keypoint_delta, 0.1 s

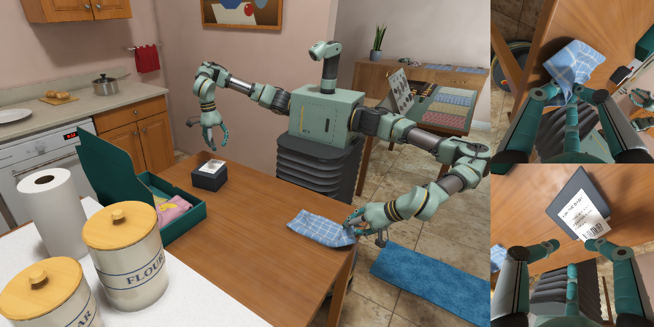R -131 530 1087, 14 98 -11, 14 9 99, 45, tips 0 -31 146, 26 15 147, -26 16 146. L 325 642 711, -56 70 44, -81 -36 -47, 0, tips 0 4 148, 10 -8 148, -4 -4 148. Base. Camera 710, -1 50 87, 100 1 0

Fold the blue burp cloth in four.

R500500500500500505499500496t500500500i500500500m500500500 L472474521482515460569541502t500468475i462524464m538523460 B500500500
